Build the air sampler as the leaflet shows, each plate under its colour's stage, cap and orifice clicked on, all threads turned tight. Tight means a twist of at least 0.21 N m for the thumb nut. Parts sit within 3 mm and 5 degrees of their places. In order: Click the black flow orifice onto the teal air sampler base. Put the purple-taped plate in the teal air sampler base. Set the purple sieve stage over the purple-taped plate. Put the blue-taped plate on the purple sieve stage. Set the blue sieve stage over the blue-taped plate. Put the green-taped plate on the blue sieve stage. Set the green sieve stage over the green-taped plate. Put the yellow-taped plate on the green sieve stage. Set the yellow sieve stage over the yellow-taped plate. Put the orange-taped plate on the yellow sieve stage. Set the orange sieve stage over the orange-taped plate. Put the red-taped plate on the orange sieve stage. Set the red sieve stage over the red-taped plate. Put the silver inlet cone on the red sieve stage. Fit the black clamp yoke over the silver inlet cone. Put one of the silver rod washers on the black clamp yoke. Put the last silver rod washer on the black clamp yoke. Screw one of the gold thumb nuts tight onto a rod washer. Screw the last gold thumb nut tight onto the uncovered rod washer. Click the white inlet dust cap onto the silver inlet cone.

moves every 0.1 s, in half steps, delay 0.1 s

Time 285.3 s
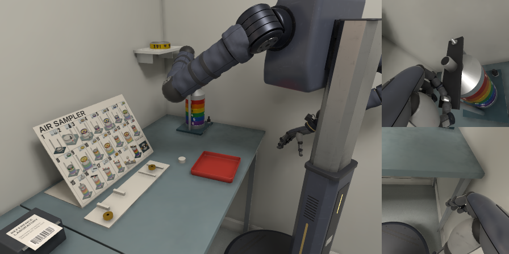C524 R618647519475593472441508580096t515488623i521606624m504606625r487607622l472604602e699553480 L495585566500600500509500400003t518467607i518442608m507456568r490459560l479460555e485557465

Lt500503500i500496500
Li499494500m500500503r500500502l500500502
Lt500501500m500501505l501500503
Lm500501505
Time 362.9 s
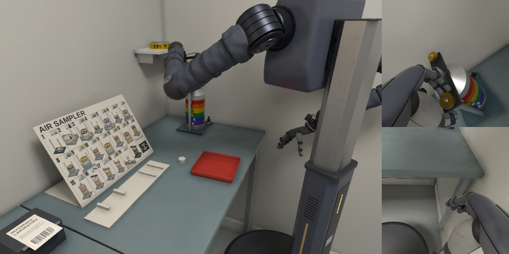C524 R618647519475593472441508580096t515488623i521606624m504606625r487607622l472604602e699553480 L496581565500600500458500409035t515479624i523428625m506428625r490460566l478461560e486556469

L501496502500484500500
L503496500500476500500
L500498500500470500500
L501498502500466500500
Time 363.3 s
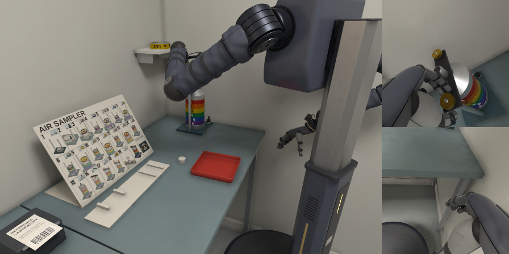C524 R618647519475593472441508580096t515488623i521606624m504606625r487607622l472604602e699553480 L496580565500600500474500403035t515479624i523428626m506428625r490460566l478461560e487557467

L501498502500464500500
L501498502500464500500
L500498500500464500500
L502498499500466500500
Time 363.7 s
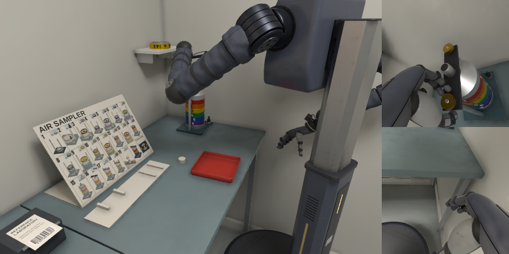C524 R618647519475593472441508580096t515488623i521606624m504606625r487607622l472604602e699553480 L496580565500600500501500400035t515479624i523428626m506428625r490460566l478461560e488559467

L503500500500468500500
L501500502500474500500
L501498502500482500500
hold
